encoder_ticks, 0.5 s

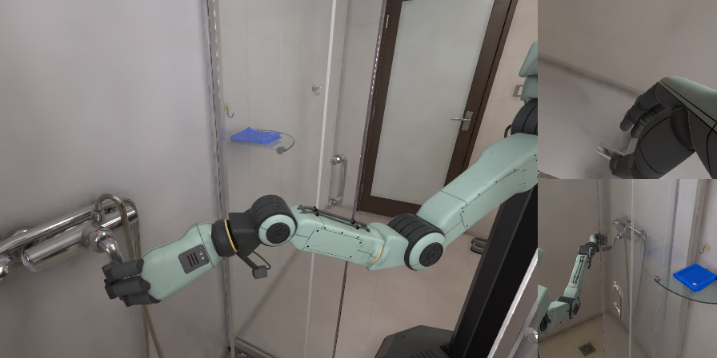R joints 1 48 66 -6 -41 -71, 969 -69 961, 67 -65 -36, 70 72 0, 38, tips 20 28 149, 27 84 150, 5 85 150, -16 85 145. Torso joints 485. Camera 858 352 1284, -28 -89 -35, -95 30 1
2061,2595,2800,1982,1580,1237,38,20,28,149,27,84,150,5,85,150,-16,85,145,485

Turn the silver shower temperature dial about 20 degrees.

2086,2636,2693,2016,1649,1206,30,20,31,149,27,80,150,5,82,150,-16,81,145,485
